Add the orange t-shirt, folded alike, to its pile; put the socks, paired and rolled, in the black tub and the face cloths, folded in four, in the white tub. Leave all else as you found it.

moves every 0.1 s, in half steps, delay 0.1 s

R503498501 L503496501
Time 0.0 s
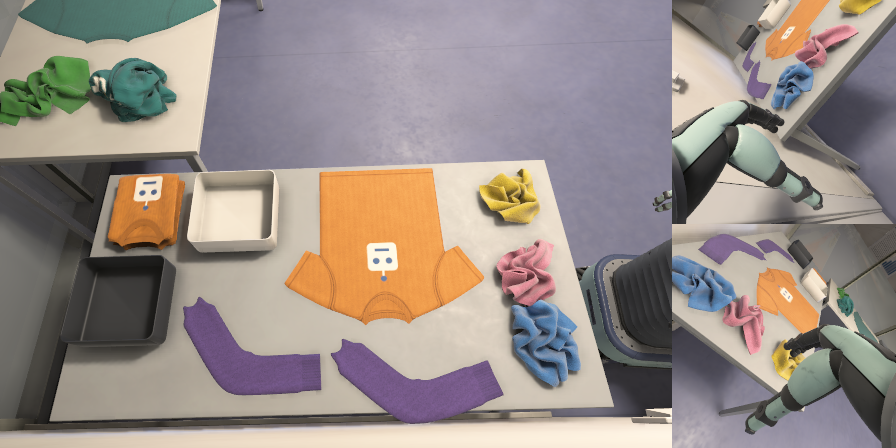C564 R680700354500600500400500508080t513490603i518589604m503590605e716625419 L700717281500600500600500492080t513510603i518411604m503411605e762731296

B501498500
B504494500
B507489500
B510483500
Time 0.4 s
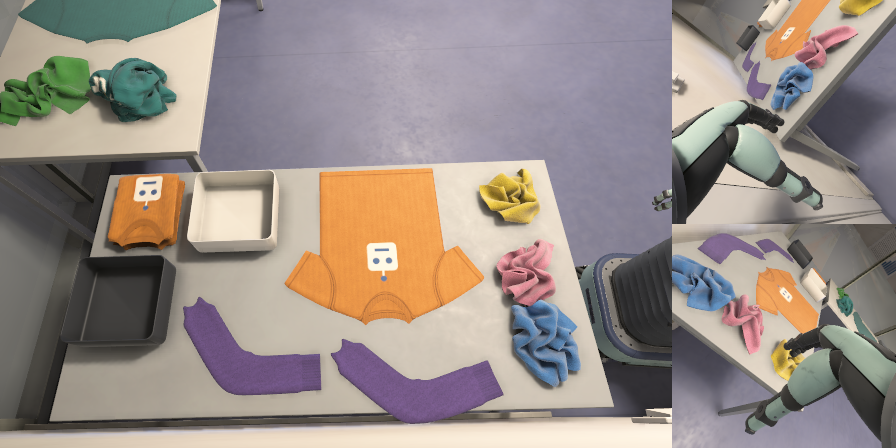C564 R679700356500600501400500508080t513490603i518589604m503590605e715625422 L699717282500600500600500493080t513510603i518411604m503411605e760731298

B514477500
B518471500
B521466500
B523462499
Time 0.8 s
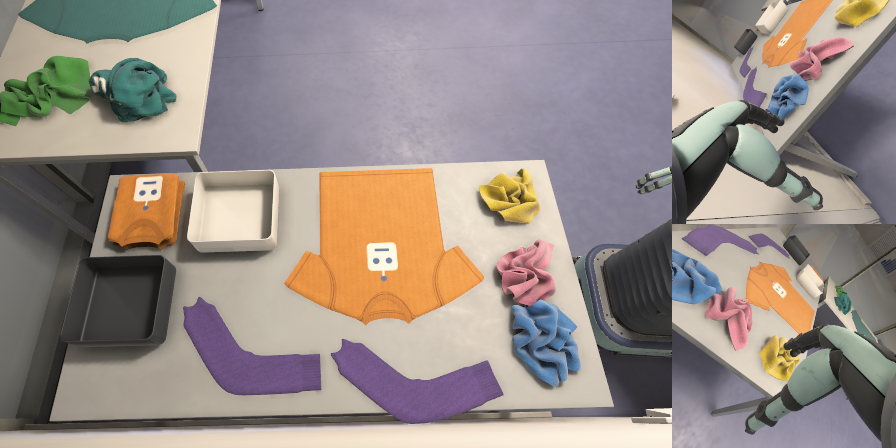C564 R672700369500600500400500508080t513490603i518589604m503590605e708625435 L692717296500600500600500493080t513510603i518411604m503411605e754731311

B526458499
B529454500
B531450500
B533446500
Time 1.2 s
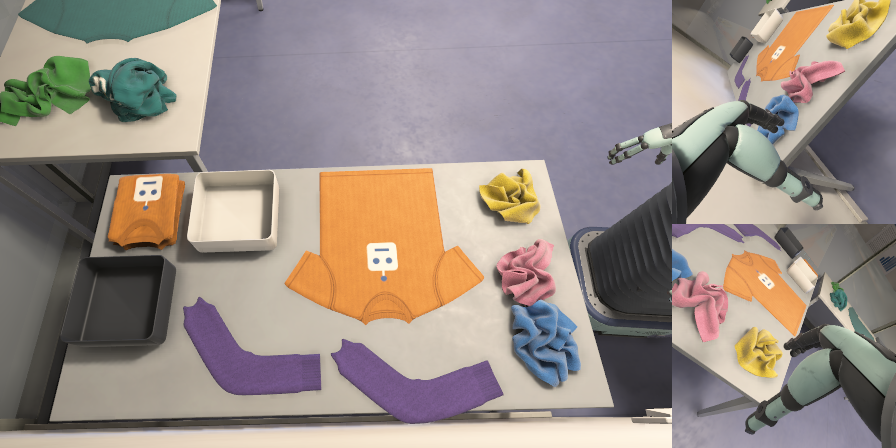C564 R661700390500600500400500508080t513490603i518589604m503590605e697625456 L681717317500600500600500492080t513510603i518411604m503411605e743731332

B534444500
B535442499
R503496501 B537440499
B537439500
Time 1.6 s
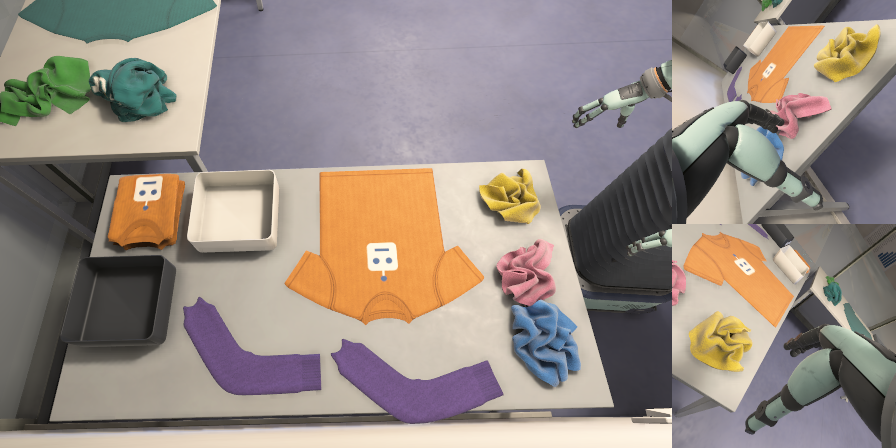C564 R648700417500600500400500508080t513490603i518589604m503590605e684625483 L667717344500600500600500492080t513510603i518411604m503411605e729731358

B538439500
B538439499
B537440499
B536441500
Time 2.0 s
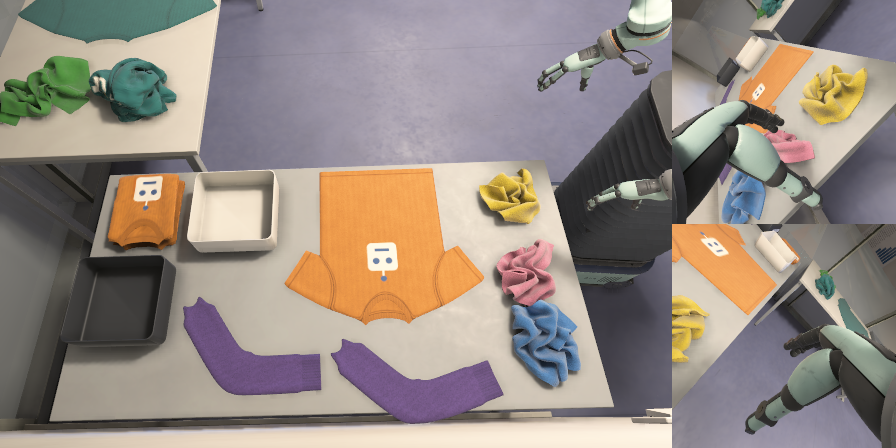C564 R633700446501600500400501508080t513490603i518589604m503590605e670625511 L653717372500600500600500492080t513510603i518411604m503411605e715731387

B535442500
B534445500
B532448499
B530451499
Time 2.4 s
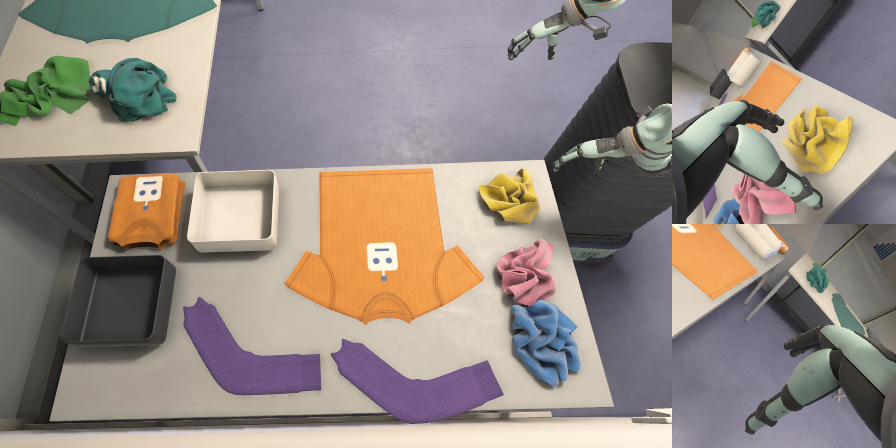C564 R620700472500600500400500508080t513490603i518589604m503590605e657625537 L640717398500600500600500492080t513510603i518411604m503411605e702731412

B528454500
B526458500
B523463500
B520468500
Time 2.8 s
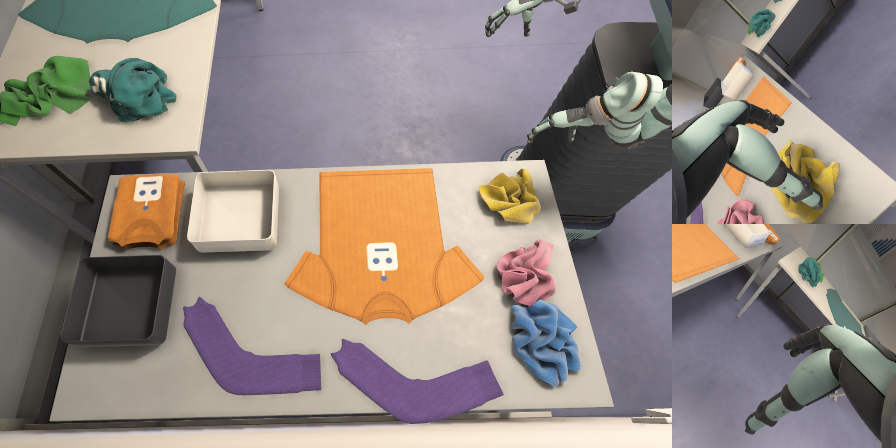C564 R610700492500600500400500508080t513490603i518589604m503590605e647625556 L630717418500600500600500492080t513510603i518411604m503411605e692731432

L502498496 B516473500
B513478500
B510484500
B507490500
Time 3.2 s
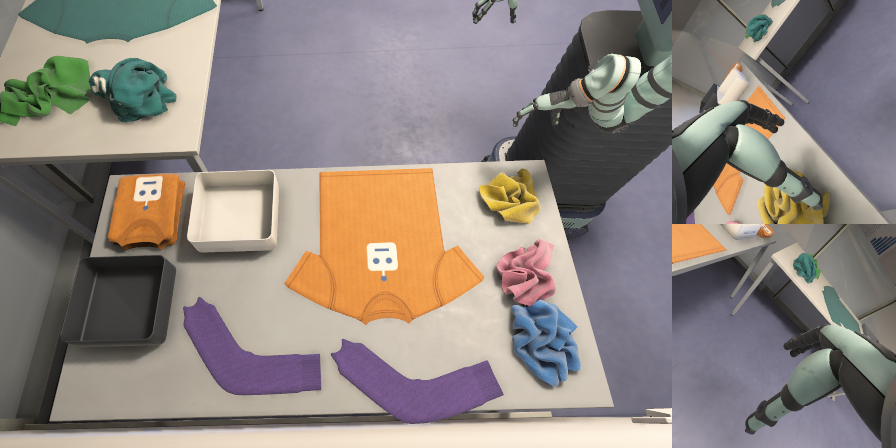C564 R605700502500600500400500508080t513490603i518589604m503590605e641625567 L624717429500600500600500492080t513510603i518411604m503411605e686731442

hold
B504498500
B511496500
B520493500
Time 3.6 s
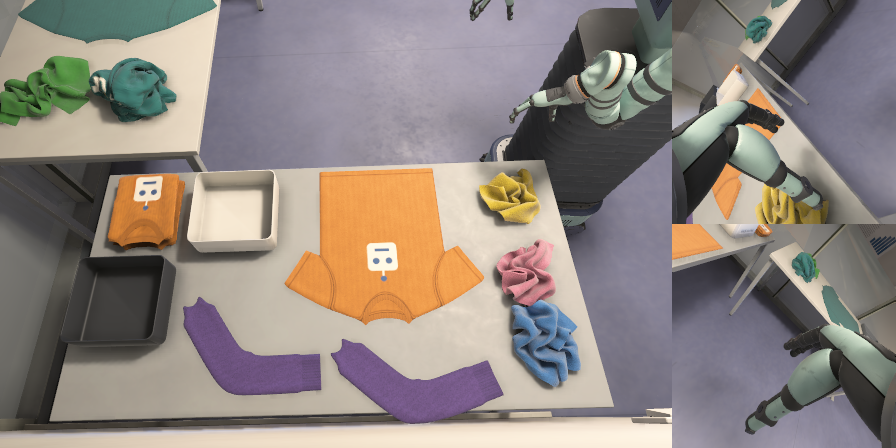C564 R603699503500600501400500508080t513490603i518589604m503590605e639625569 L623717429500600500600500492080t513510603i518411604m503411605e683731445

B529491500
B537488501
B545485501
B551483501
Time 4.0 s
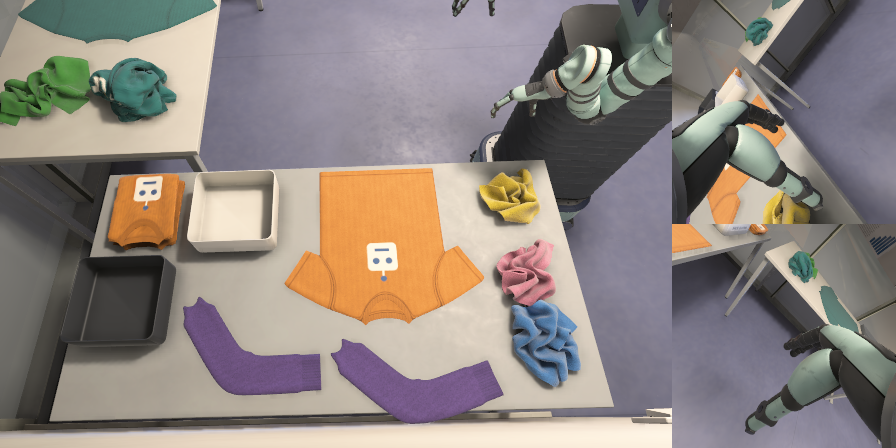C564 R587700510500600500400500508080t513490603i518589604m503590605e623625575 L607717436500600500600500492080t513510603i518411604m503411605e668731451

B556482501
B560480501
B562479501
B564479501
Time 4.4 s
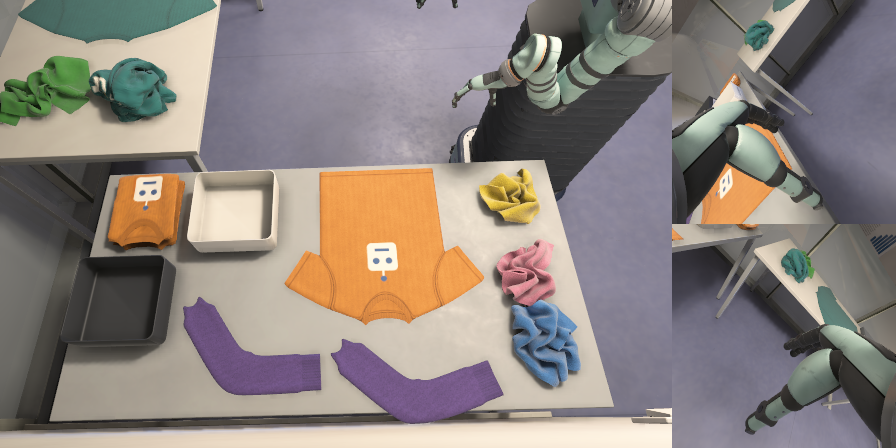C564 R562700520500600500400500508080t513490603i518589604m503590605e598625586 L581717447500600500600500492080t513510603i518411604m503411605e643731462

B564479501
B563479501
B560480501
B556481500
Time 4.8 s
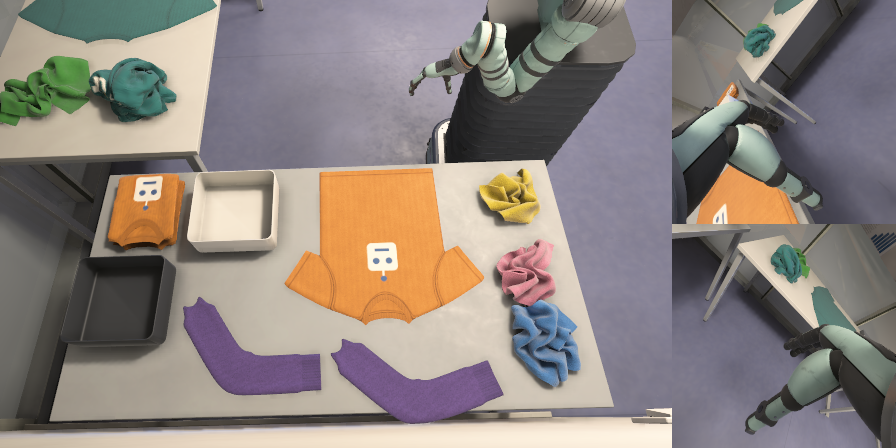C564 R534700531501600500400501507080t513490603i518589604m503590605e571625596 L554718458500600500600500493080t513510603i518411604m503411605e616731473

B551483500
B544485501
B537488501
B529491501
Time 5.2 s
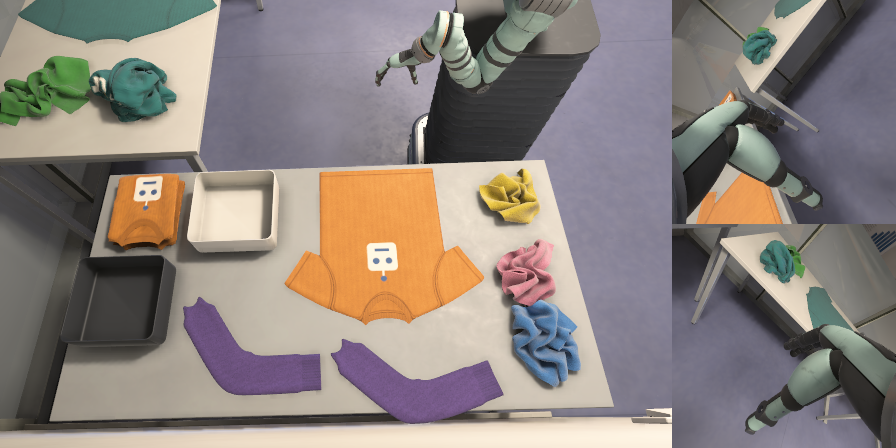C564 R515700539501600500400501507080t513490603i518589604m503590605e551625604 L535718466500600500600500493080t513510603i518411604m503411605e597731480

B520493500
B511496500
hold
hold
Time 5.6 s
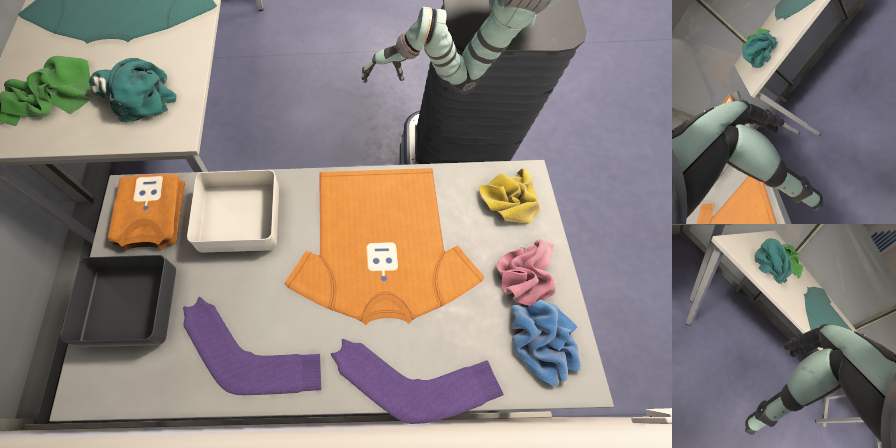C564 R509700542501600500400501507080t513490603i518589604m503590605e545624607 L529717468500600500600500493080t513510603i518411604m503411605e592731483

hold
hold
hold
hold
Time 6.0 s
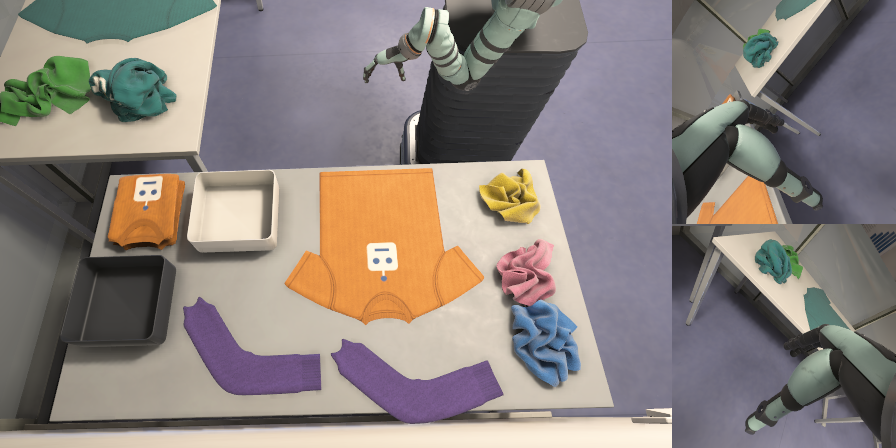C564 R510700541500600500400500507080t513490603i518589604m503590605e545625607 L530717468500600500600500493080t513510603i518411604m503411605e592731483

hold
hold
hold
B503499503
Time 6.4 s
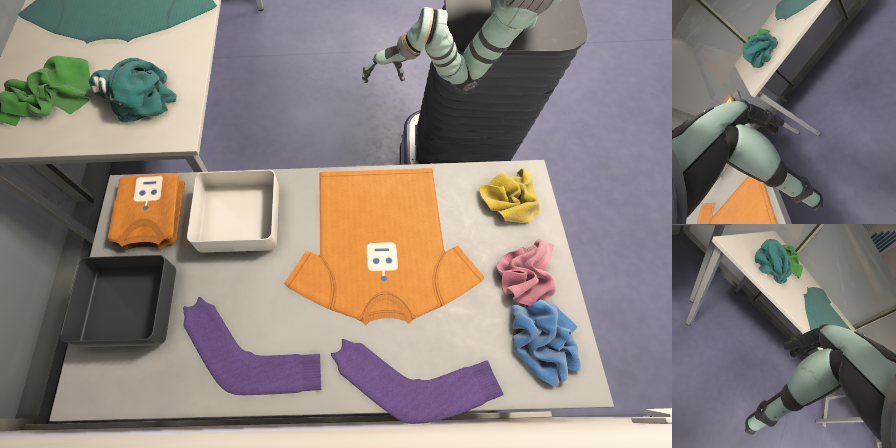C564 R510700541500600500400500507080t513490603i518589604m503590605e545625607 L530717468500600500600500493080t513510603i518411604m503411605e592731483

B509497509
B517495516
B525493523
B531491529
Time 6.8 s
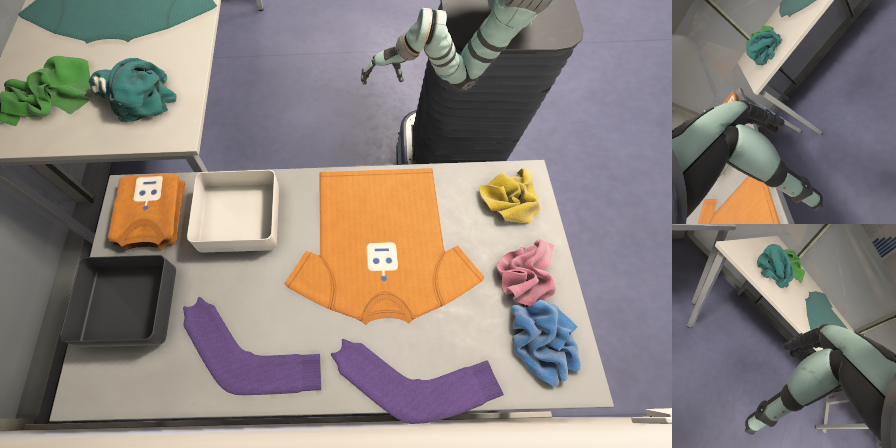C564 R503700538500600500400500503080t513490603i518589604m503590605e535625605 L527717466500600500600500498080t513510603i518411604m503411605e587731484

B537490535
B544488541
B550487546
B554486550
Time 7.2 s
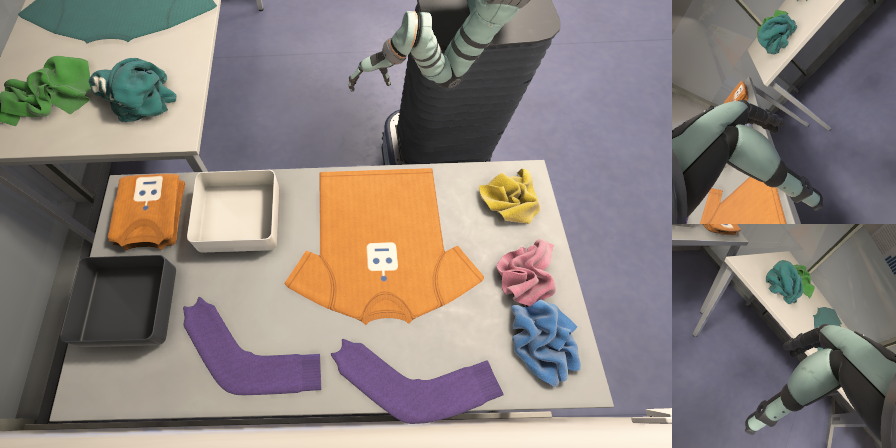C564 R485700529500600500400500490080t513490603i518589604m503590605e509625600 L517717460500600500600500510080t513510603i518411604m503411605e575731486

B558485554
B562484558
B565484561
B567483563
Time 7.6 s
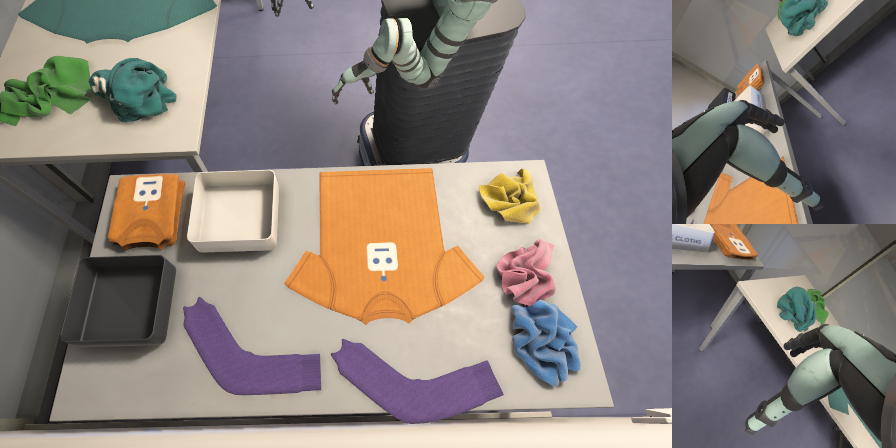C564 R461700512500600500404500473080t513490603i518589604m503590605e473625586 L505717450500600500596500527080t513510603i518411604m503411605e558731485

B568483564
B568483564
B568483563
B567484562
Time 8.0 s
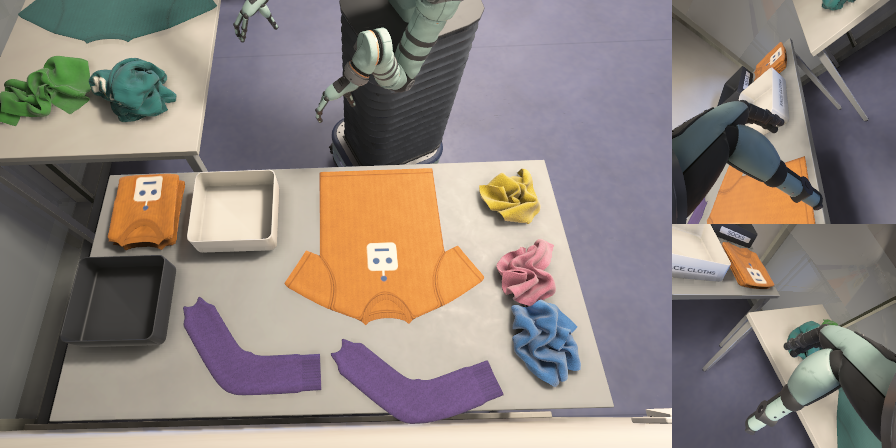C564 R439700489500600500411500455080t513490603i518589604m503590605e436625563 L494717436500600500589500545080t513510603i518411604m503411605e539731481

B565484561
B562484558
B559485555
B554486551
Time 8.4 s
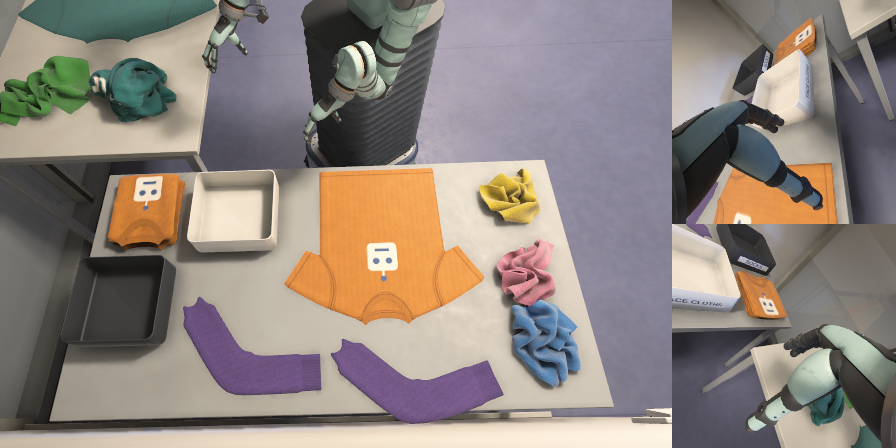C564 R422700463500600500420501439080t513490603i518589604m503590605e406625536 L486717422500600500580500561080t513510603i518411604m503411605e523731474

B549487546
B544488541
B538490536
B531491530
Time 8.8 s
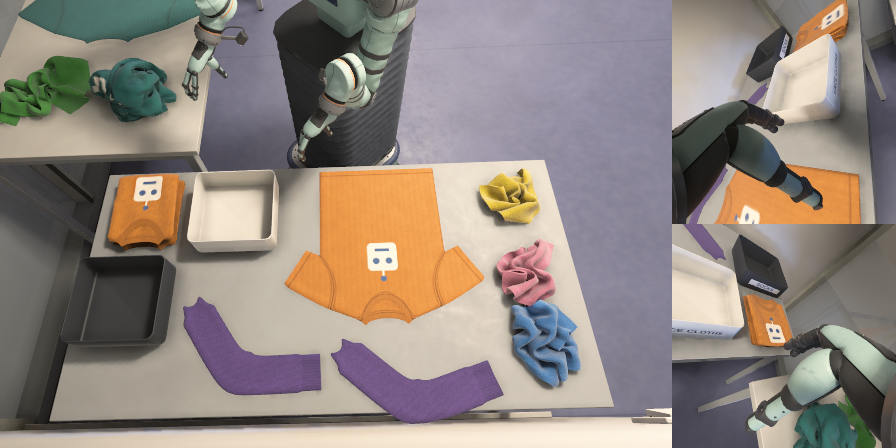C564 R415700446500600500428501431080t513490603i518589604m503590605e392625518 L483717412500600500572500570080t513510603i518411604m503411605e514731469

B525493523
B518495516
B510497509
hold
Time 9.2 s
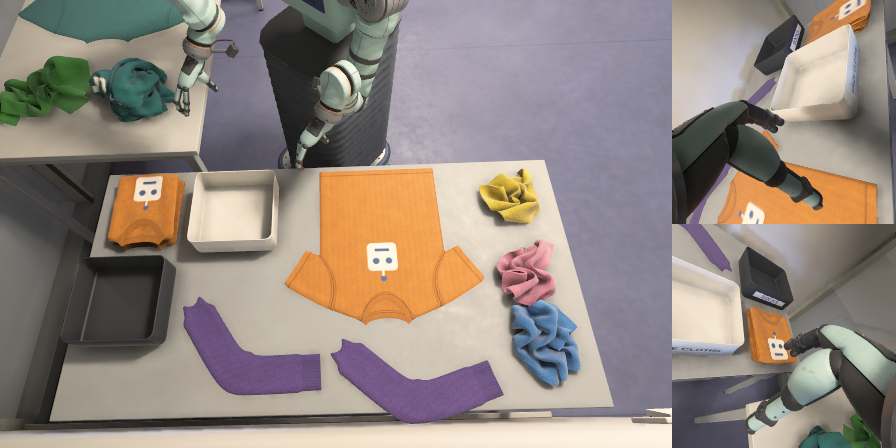C564 R411700435500600501433501426080t513490603i518589604m503590605e382625504 L481718406500600500567500574080t513510603i518411604m503411605e508731464

hold
hold
hold
hold
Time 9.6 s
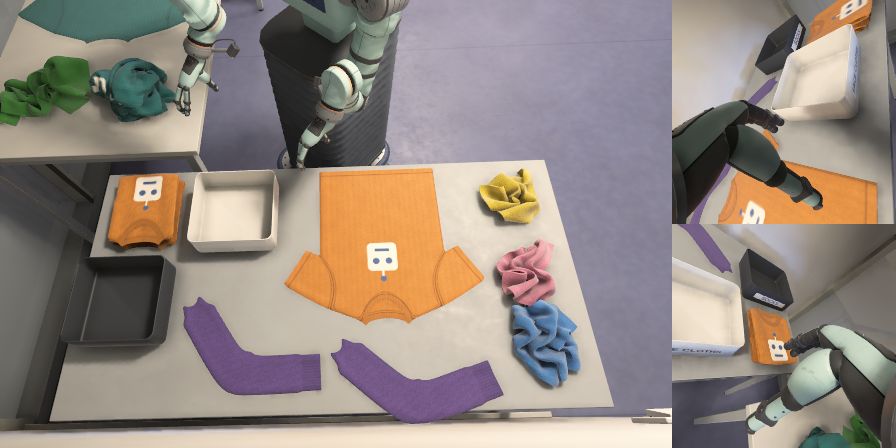C564 R412700436500600500433500426080t513490603i518589604m503590605e382625504 L482717406500600500567500574080t513510603i518411604m503411605e508731464

hold
hold
hold
hold
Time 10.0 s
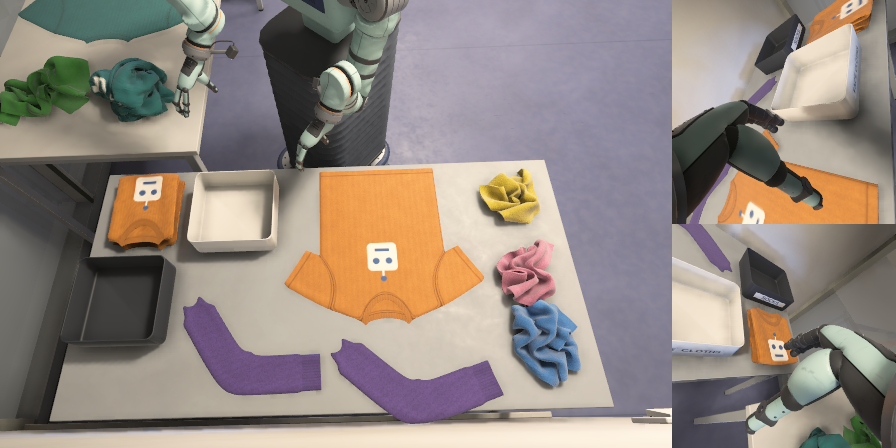C564 R411700435500600501433500426080t513490603i518589604m503590605e382625504 L481717406500600500567500574080t513510603i518411604m503411605e508731464

B500501504
B502505513
B503509524
B504513535
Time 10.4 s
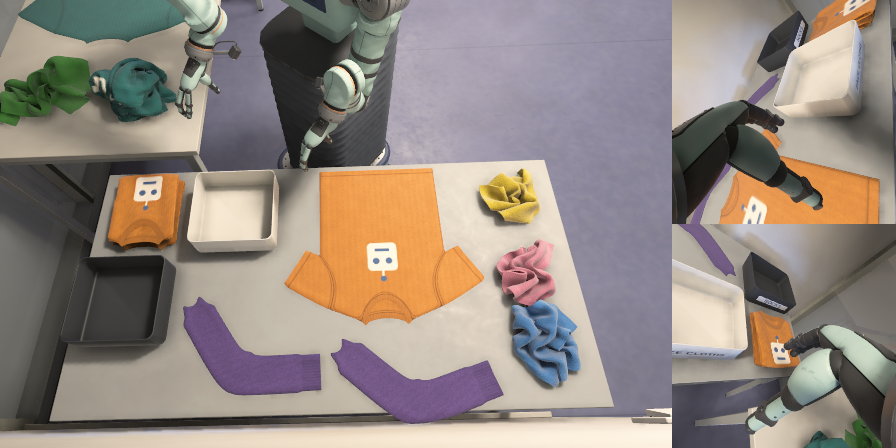C564 R415700431500600500436500423080t513490603i518589604m503590605e384625498 L486717404500600500564500577080t513510603i518411604m503411605e511731463

B505517546
B507520556
B507523563
B507525569
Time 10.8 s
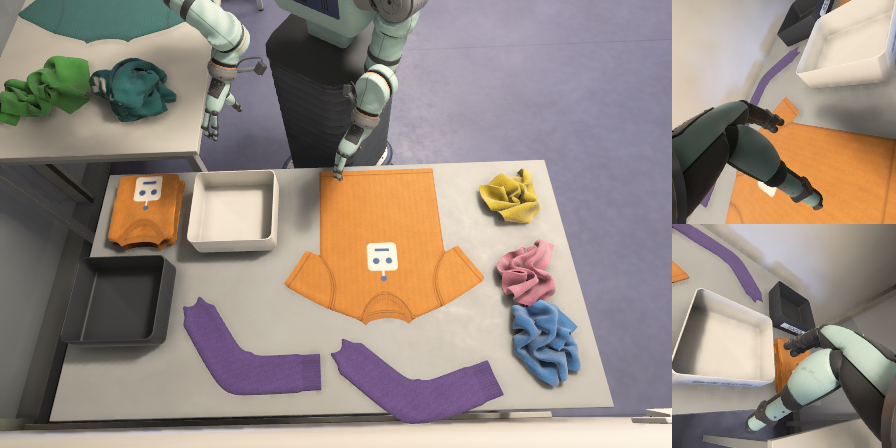C564 R436700412500600500449500414080t513490603i518589604m503590605e394625473 L511717398500600500551500586080t513510603i518411604m503411605e525731460

B508527573
B508528576
B508528577
B508527575
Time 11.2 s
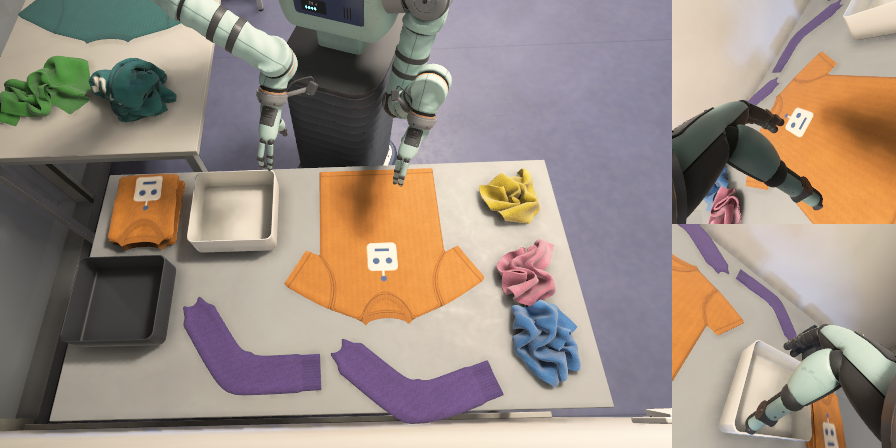C564 R471700393500600501470501405080t513490603i518589604m503590605e415625443 L547718396500600500530500595080t513510603i518411604m503411605e546731459

B508527573
B507525569
B506523562
B506520554
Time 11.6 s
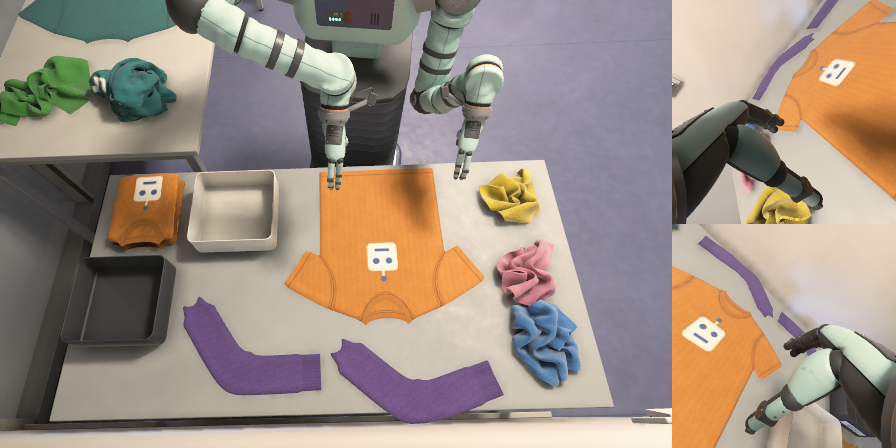C564 R505700382500600501491501400080t513490603i518589604m503590605e440625420 L579718401500600500509500600080t513510603i518411604m503411605e565731463

B505516545
B504512534
B503508523
B502504512
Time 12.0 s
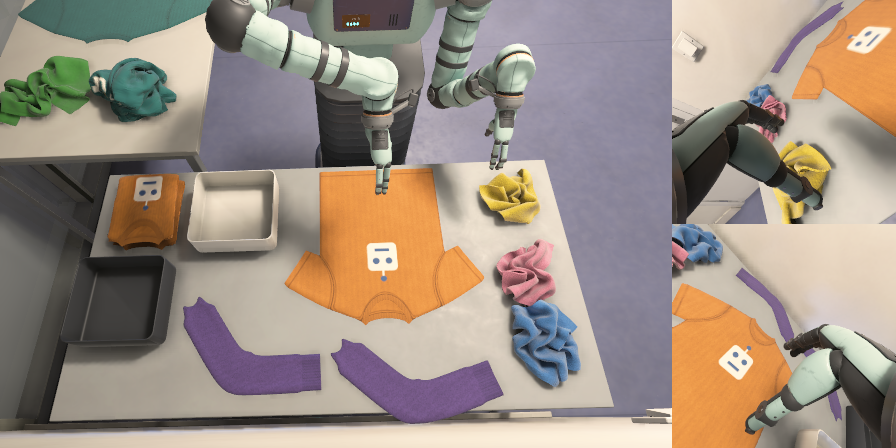C564 R524700380499600500502500400080t513490603i518589604m503590605e455625410 L595718407500600500498500600080t513510603i518411604m503411605e574731467

hold
hold
hold
hold
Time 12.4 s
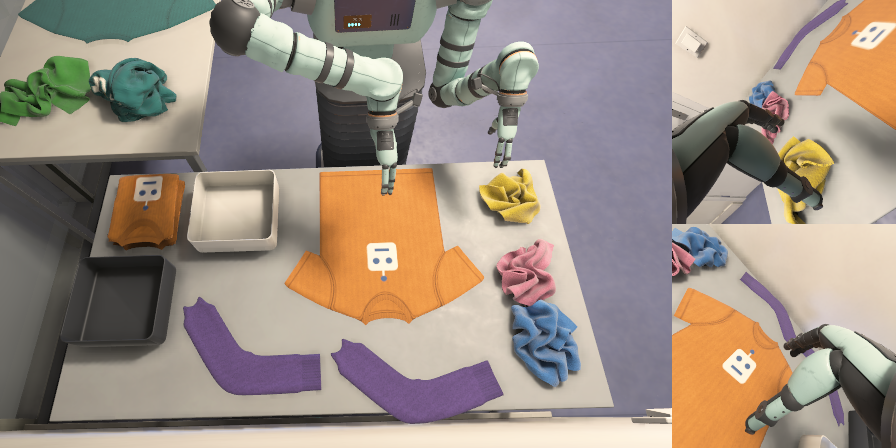C564 R524700380500600500503500400080t513490603i518589604m503590605e456625409 L595717407500600500497500600080t513510603i518411604m503411605e574731467

hold
R491500492500502500500t500501500i500499500 L488494484500498500500t500499500i500501500e500496488
R478502482500504500500t500506502i500496501m500498500 L475490464t500498501i500502501m500502500e501494478
R473504476t500502501i500499501 L469488458500496500500t500493502i500504501m500503500e503492473
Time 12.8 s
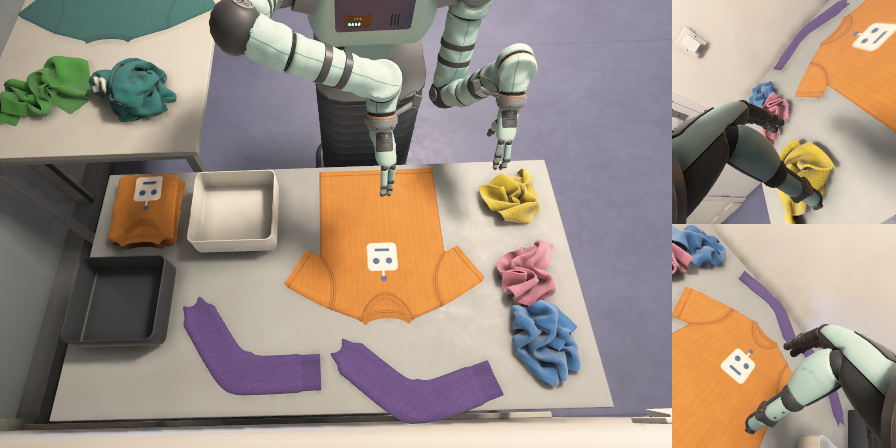C564 R522700378500600500501500400080t513491604i518587605m503589605e454625409 L593717403500600500496500600080t513509604i518412605m503411605e575730465

R473504476500504500500i500499501m500497500 L470490460t500498501i500502501m500503500e503492473
R475502480 L470490460498496501500e504492475
R476502479500504500500t500501500i500498500m500498500 L472488459498496501500t500501500i500501500m500502500e506490474
R476502479498504501500t500504501i500498500 L473488460t500496501i500503501m500501500e506490471
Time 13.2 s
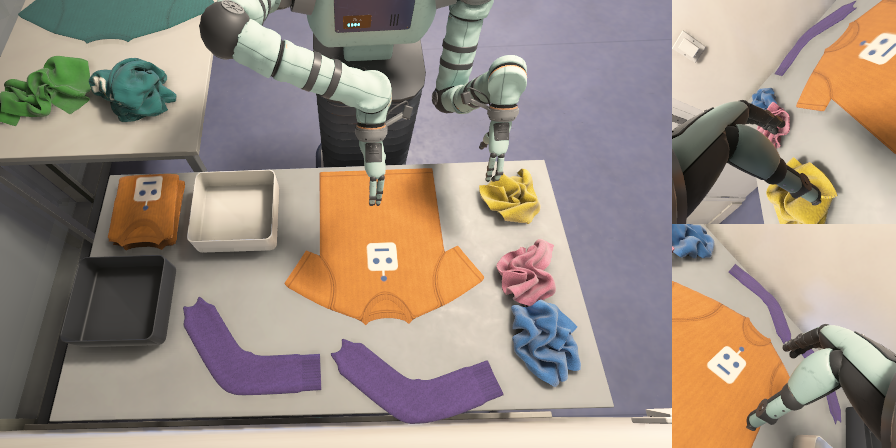C564 R517702372500600501498501400080t513492604i518586605m503587605e450627409 L586715393500600501493499600080t513507604i518414605m503414605e577729459

R476504479498504501500t500510502i500495501m500497500 L473488460499496498500t500498500i500501500m500502500e506490471
R476504479499504498500t500503500i500498500m500499500 L470490460t500495501i500502500m500502500e508488470
R475502477499504498500t500507501i500495501m500497500 L470488460498496501500t500489502i500507502m500505501e508486470
R475502477500504500500t500497499i500500499 L472488459t500500499i500500499m500502500e505486469
